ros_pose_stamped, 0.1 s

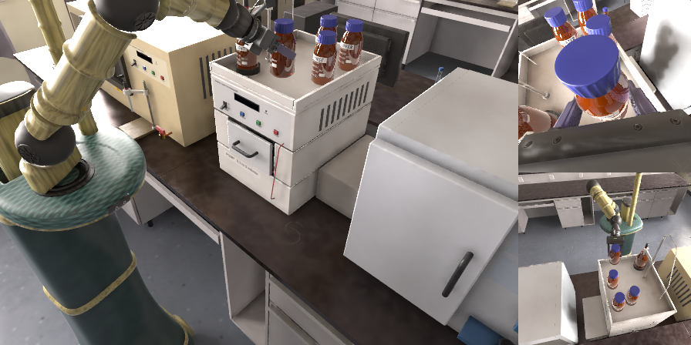R 296 586 559, 31 75 -59, 93 -38 0, 66. Camera 819 -251 951, -45 62 -65, 81 58 -1
pose: {position: {x: 0.2957, y: 0.5858, z: 0.5593}, orientation: {x: -0.740, y: -0.496, z: -0.378, w: 0.254}}
gripper: {position: 0.0656}

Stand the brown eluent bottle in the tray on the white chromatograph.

pose: {position: {x: 0.3046, y: 0.6069, z: 0.5429}, orientation: {x: -0.738, y: -0.495, z: -0.381, w: 0.256}}
gripper: {position: 0.0555}
